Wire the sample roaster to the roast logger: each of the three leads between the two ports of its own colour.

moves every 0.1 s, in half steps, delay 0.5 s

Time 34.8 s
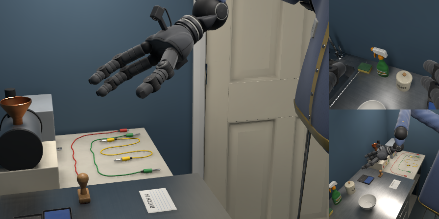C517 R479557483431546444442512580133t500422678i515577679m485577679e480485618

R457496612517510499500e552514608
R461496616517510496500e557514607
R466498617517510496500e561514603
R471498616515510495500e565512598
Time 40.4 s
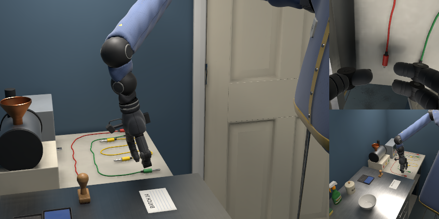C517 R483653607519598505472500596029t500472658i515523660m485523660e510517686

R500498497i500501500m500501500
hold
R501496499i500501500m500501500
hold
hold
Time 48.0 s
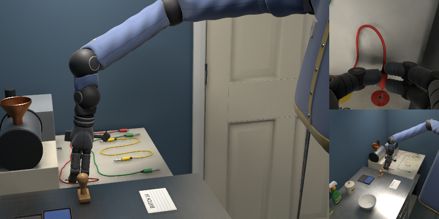C517 R432662597482598496523500403004t500485660i515509660m485513662e509543682

R494494498501500499500
R493494499
R493496499
R494494498
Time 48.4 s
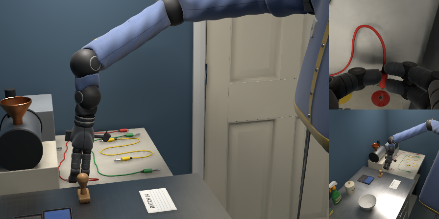C517 R432662597481598495523499403004t500485660i515509660m485513662e510543683

R494494498
R493496496
R494496495
R494496495
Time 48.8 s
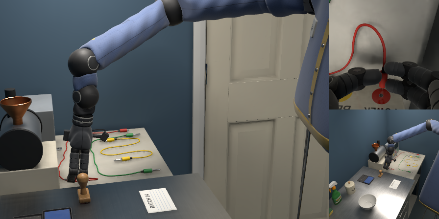C517 R431661597482598495523500403004t500485660i515509660m485513662e509543682

R494496498
R494498498
R494498498
R496498496
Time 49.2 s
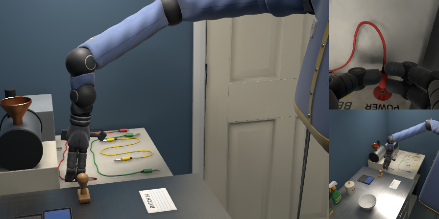C517 R429661597482598495523500403004t500485660i515509660m485513662e508542681

hold
hold
R493498496
R488498495
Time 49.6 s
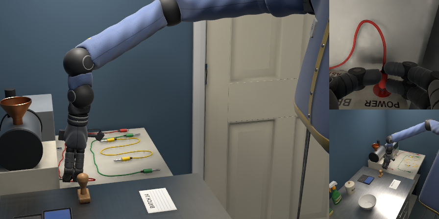C517 R427661597482598495523500403004t500485660i515509661m485513662e507542680

R484498494
R481498494
R480498493500500500500
R481496494e486494485
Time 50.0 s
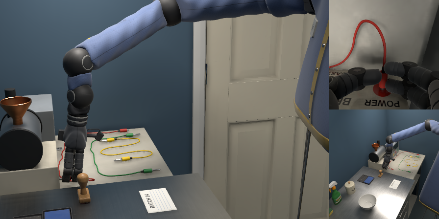C517 R427661597482598496523500403004t500485660i515509661m485513662e507543680

hold
hold
hold
R497496497
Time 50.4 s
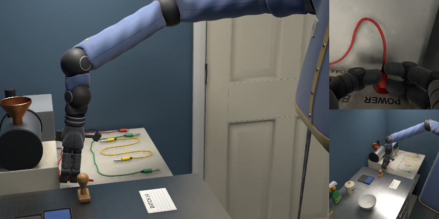C517 R425661596482598495523500403004t500485660i515509661m485513662e506543679

R507496498
R507496498500500500500
R504496498
hold
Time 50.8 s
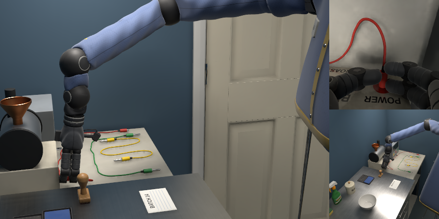C517 R425661596483598496523500403004t500485660i515509661m485513662e505542678

hold
hold
R503496497i500484489
Rt500515489i500491492m500486491
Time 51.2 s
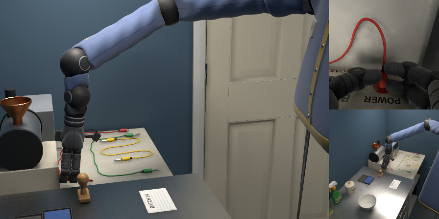C517 R425661596482598495523500403004t500485660i515509661m485513662e506542679

R501496499t500502497i500504497m500500496
Rt500492498i500513499m500509498
Rt500490499i500514500m500510498
Rt500490500m500510500
Rt500496501i500504501m500505501
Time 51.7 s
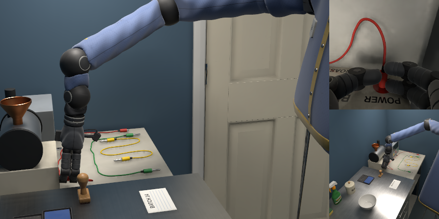C517 R425661596482598495523500403004t500485660i515509661m485513662e506542679

R503496497m500501500
R513486504
R525472511m500499500
R543462530502500504500
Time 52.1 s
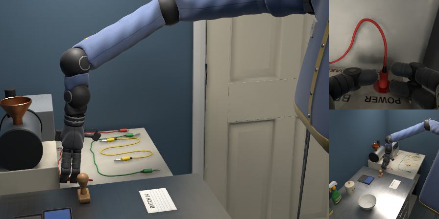C517 R425661596483598495523500403021t500477658i515521659m485521659e506542679

R554460548506498508500
R566464570511496518500
R571472582517496526500e584482580
R575480593519496527500e595486582
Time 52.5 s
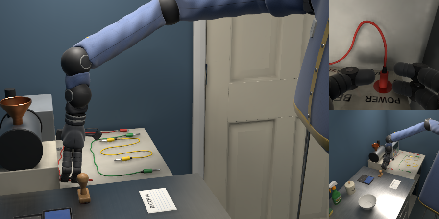C517 R427660597482598495523500403026t500475659i515523660m485523660e506541679

R571484598516496525500e607490582
R567488600506494508500
R564492603497492492500
R558498603487492478500
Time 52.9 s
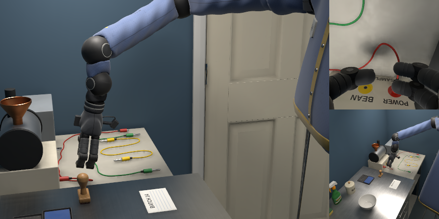C517 R438652609473596500525507403025t500475659i515523660m485523660e517537691

R556502603483492471500
R551504591484492475500e579484535
R542506573489494482500e557486524
R533508553494496489500
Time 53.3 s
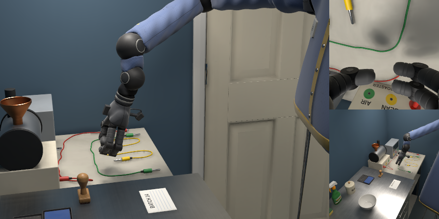C517 R452649630462592507527518405025t500475659i515523660m485523660e538534708

R523508534
R514504515
hold
R501496499
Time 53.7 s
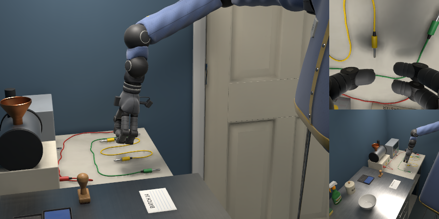C517 R463651651478597495534503406025t500475659i515523660m485523660e559531719

hold
R501498499
R503510500
R503526500
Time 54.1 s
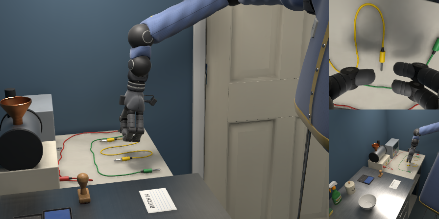C517 R467653657481598493535500406025t500475659i515523660m485523660e566530722

R503546500
R501560501501500499500
R504564501
R503558500
R503542500
R504528498e493508496
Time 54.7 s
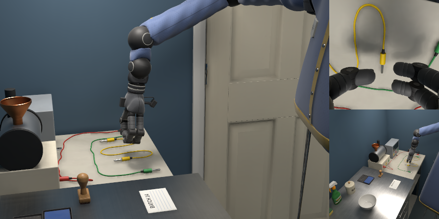C517 R467656658481598493535500406025t500475659i515523660m485523660e565531722

R504512498
hold
hold
hold
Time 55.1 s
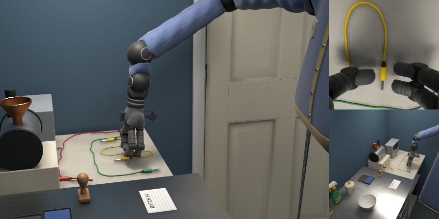C517 R467667658483598493536500407025t500475659i515523660m485523660e562536720

R501498499t500505499i500497501m500495500
R501494499
Rt500505500i500496501m500495500
Rt500503500i500496501m500495500
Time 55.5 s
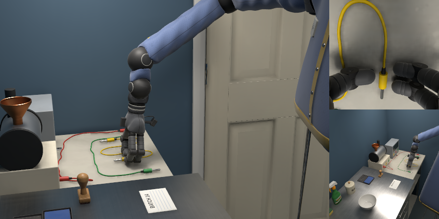C517 R468673658482598493535500406025t500475659i515522659m485523660e561537720

Rt500503500i500496500m500495500
Rt500503500i500496500m500495500
Rt500503500i500495500m500495500
Rt500504500m500495500
Rt500499500i500496500m500501500
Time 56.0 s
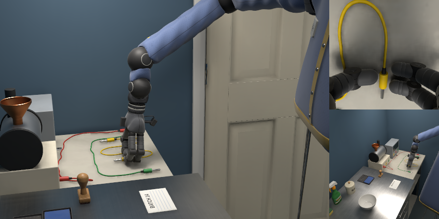C517 R468672658482598493535500406016t500480658i515519659m485518660e561537720

Ri500495500m500501499
hold
Rt500504498i500499499m500497499
Ri500500499m500496499
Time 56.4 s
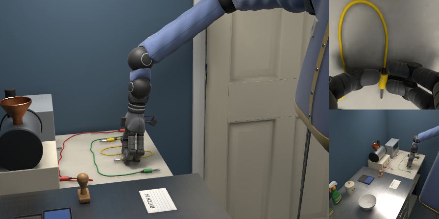C517 R468672658482598493535500406008t500483659i515514660m485513660e561537720

hold
Rt500504498i500499499
Ri500498499m500496498
Rt500505498m500495498
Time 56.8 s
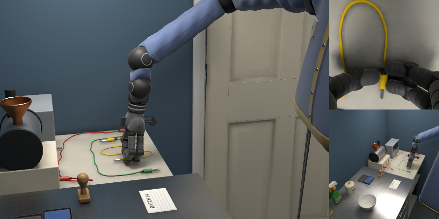C517 R468672658482598493535500406007t500482659i515509660m485513660e561537720

Ri500497499
R503490497
R503480497t500506497i500496498m500494497
R498464493
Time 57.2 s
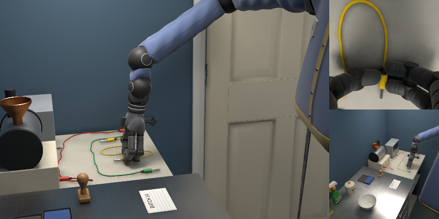C517 R468672658482598493535500407005t500484658i515510660m485513660e561537720

R492450485503502503500t500507496i500495497m500492496
R479444463508504509500
R470448441514506518500t500508496
R454458419520508526500e439506472
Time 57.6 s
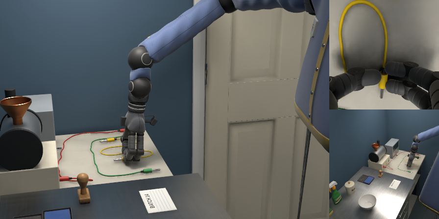C517 R468671658482598493535500407005t500484659i515510660m485513661e561537720

R445470405522512530500t500509495i500494497m500491496e414514458
R438484402512512519500e398516446
R434494406500510503500t500510494i500493496m500490495e397516441
R430502413488506484500e400512435
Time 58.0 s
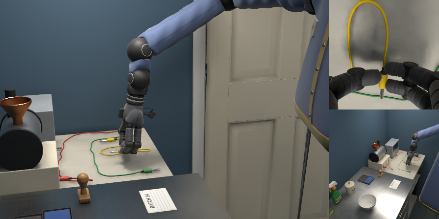C517 R466663655479598496534503406005t500484659i515510659m485513661e561534720

R429510421479504473500t500512493i500492495m500489494e408510434
R434512436480504474500e426508445
R443512449485504481500
R459512468t500513492i500491495m500488493
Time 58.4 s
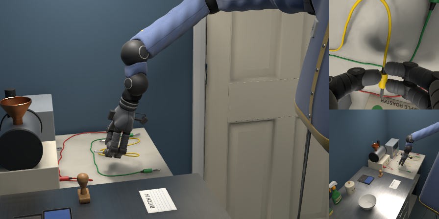C517 R454657637463592509525519405004t500484659i515510660m485513661e544536712

R471510482497500497500
R487504491
Rt500514491i500490494m500486492
hold
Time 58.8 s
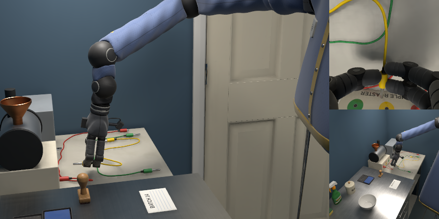C517 R438660620479598498523503403004t500485659i515510660m485513661e525538698

hold
R500496497t500516490i500489493m500485492
R497496497
R494494498
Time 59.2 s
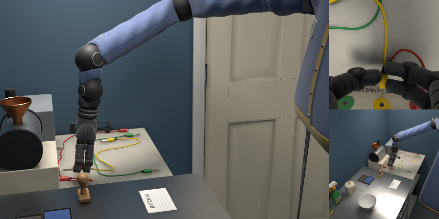C517 R432662616482598496523500403004t500485659i515510660m485513661e518540692

R493494496t500517489i500487493m500484491
R494494495501498499500
R494494495
R494496495t500519488i500486492m500482490
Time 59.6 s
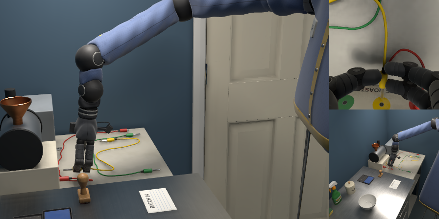C517 R432662616482598496523500403004t500485659i515509660m485513661e518540692

R493496496
R493496496500500500500t500520487i500485491
R493496496t500520486i500484490m500481489
R493496496
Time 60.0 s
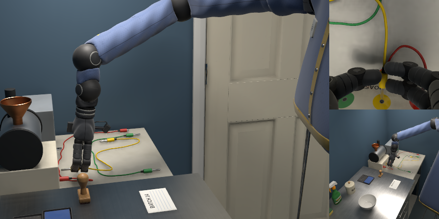C517 R430661616483598496523500403004t500485659i515509660m485513661e517540691

R493496496t500521485m500480488
R490498496
R491498495t500522485i500483489m500479488
R493498496
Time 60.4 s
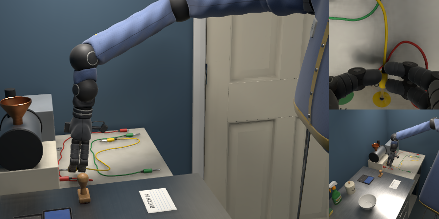C517 R428661615483598496524500403004t500485660i515509661m485513662e516540690

R493498496
R493498496
R503498497
hold
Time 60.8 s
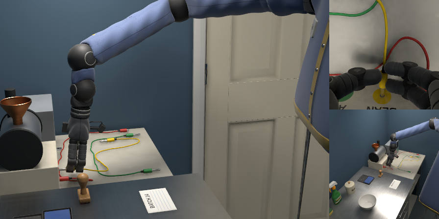C517 R427661615483598496523500403004t500485660i515509661m485513662e515540689

hold
hold
hold
hold
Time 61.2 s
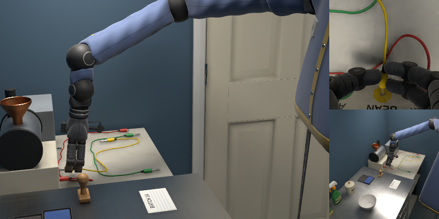C517 R426661615483598496524500403004t500485660i515509661m485513662e514540688

R496498496
R490498494
R484496494
R480498493
R480498493
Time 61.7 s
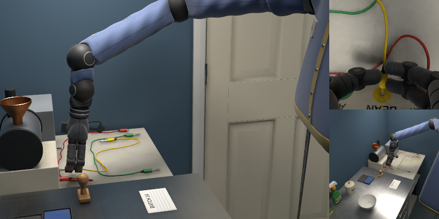C517 R426661615483598496523500403004t500485660i515509661m485513662e514540688

R480498493
R474498490
R475498492
R474496490
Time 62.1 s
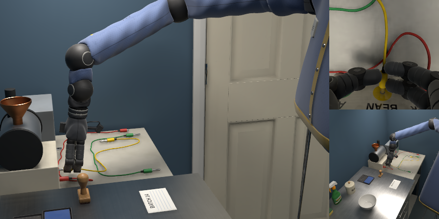C517 R425661614483598496524500403004t500485660i515509661m485513662e514541688

R470496489
R478498491
hold
R485498492499500501500
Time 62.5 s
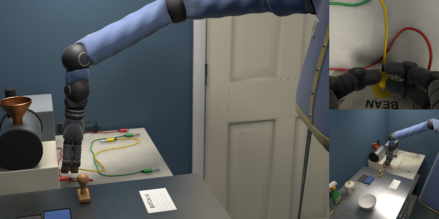C517 R423661614484599496524500403003t500485660i515509661m485513662e512541686

hold
hold
R483498493
R478498491
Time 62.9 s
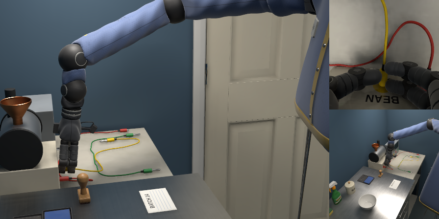C517 R421661613483599496524500403004t500485660i515509661m485513662e510541684

R475498492
R472498489
hold
hold
R487496494t500520486i500485490m500481489
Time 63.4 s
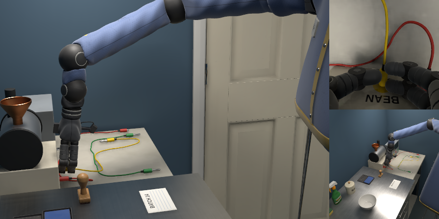C517 R421661613483599496525500403004t500485660i515509661m485513662e511541684

R500496497t500509493i500495495m500492494
R503496497t500497497i500507498m500504497
Rt500492499i500512500m500509498
Rt500491500i500513501m500510499
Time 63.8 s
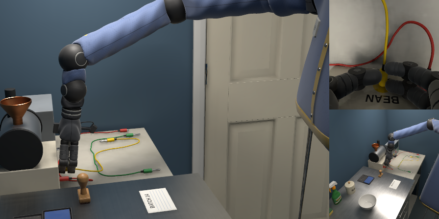C517 R421661613483599496525500403004t500485660i515510661m485513662e510541684

Ri500508501m500511501
Rt500498500i500502500m500509501
Rm500507502
Rt500501500
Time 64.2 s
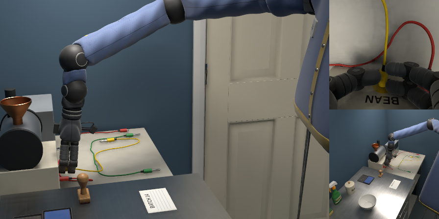C517 R421661613483598496525500403007t500484658i515512658m485513659e511541685

hold
R505498497
R510498498500502500500m500502502
R513498501
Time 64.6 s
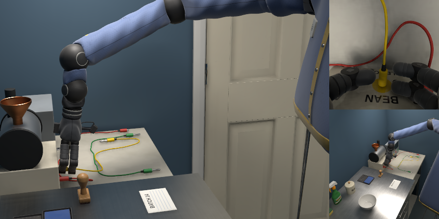C517 R421661613483598495524500403024t500476658i515522660m485523659e511541685

R514498502500502503500m500497500
Rm500496499
Rm500496499
hold
hold
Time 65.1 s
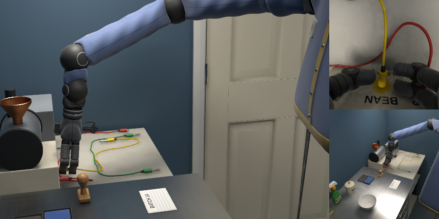C517 R421661613483598495524500403024t500477658i515522660m485526661e512541686

Rt500504500i500495500m500495500
Rm500495500
Rt500504500i500495500m500495500
Rt500503500i500495500m500495500
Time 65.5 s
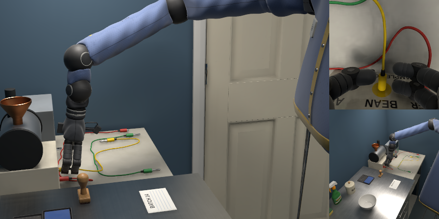C517 R423661614481598495523500403023t500477658i515522660m485523660e513542687

Rt500503500i500495500m500495500
Rt500503500i500495500m500495500
Rt500504500i500495500m500495500
Rt500499500i500495500m500495500
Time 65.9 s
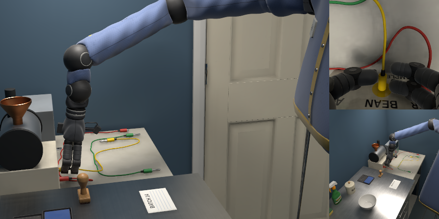C517 R423661614482598496523500403015t500480658i515518660m485518660e513542687

Ri500495500m500499499
Rt500507496i500496498m500493496
Rt500515491i500492494m500488492
Rt500522487i500487491m500482489
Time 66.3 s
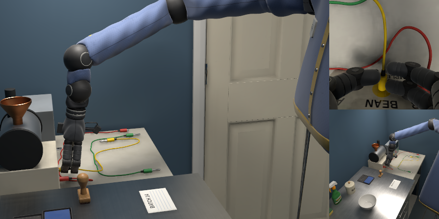C517 R423661614482598496523500403007t500483659i515512660m485513660e513542687

hold
Ri500486491m500480489
Rt500521486i500485490
Rm500479488
hold
